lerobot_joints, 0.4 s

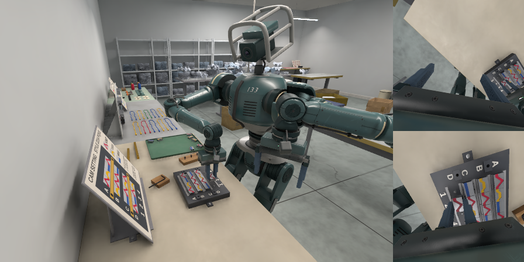R joints 78 5 -97 103 -103 85 23, 323 61 71, 0 -1 -100, 97 -23 0, 21. L joints 136 90 -121 133 -80 100 -113, 297 349 232, 0 0 -100, 39 -92 0, 110. Torso joints 420. Base. Camera 752 633 574, -49 -79 -38, -85 53 0
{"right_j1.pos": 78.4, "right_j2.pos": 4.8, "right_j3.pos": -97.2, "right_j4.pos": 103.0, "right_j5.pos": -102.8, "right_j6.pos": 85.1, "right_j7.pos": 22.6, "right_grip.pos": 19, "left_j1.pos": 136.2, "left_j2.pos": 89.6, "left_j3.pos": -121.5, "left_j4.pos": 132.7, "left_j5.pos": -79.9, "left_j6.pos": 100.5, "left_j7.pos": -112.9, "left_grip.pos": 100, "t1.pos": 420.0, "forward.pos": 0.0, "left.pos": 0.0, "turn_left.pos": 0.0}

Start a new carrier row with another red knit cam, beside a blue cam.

{"right_j1.pos": 77.5, "right_j2.pos": 1.5, "right_j3.pos": -97.9, "right_j4.pos": 99.2, "right_j5.pos": -103.6, "right_j6.pos": 83.9, "right_j7.pos": 19.9, "right_grip.pos": 11, "left_j1.pos": 136.2, "left_j2.pos": 89.7, "left_j3.pos": -121.4, "left_j4.pos": 132.7, "left_j5.pos": -79.9, "left_j6.pos": 100.5, "left_j7.pos": -113.0, "left_grip.pos": 100, "t1.pos": 420.0, "forward.pos": -0.2, "left.pos": 0.0, "turn_left.pos": 0.0}
